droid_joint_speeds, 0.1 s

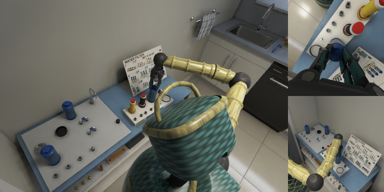R joints 109 63 76 113 99 89 -78, 667 -334 185, 0 0 -100, 80 60 0, 35. Torso joints 553. Camera -1 203 986, 56 -39 -73, -46 -88 11

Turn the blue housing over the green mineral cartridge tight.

[-0.08, 0.02, 0.10, 0.00, -0.02, 0.04, 1.89, 0.80, -0.005]
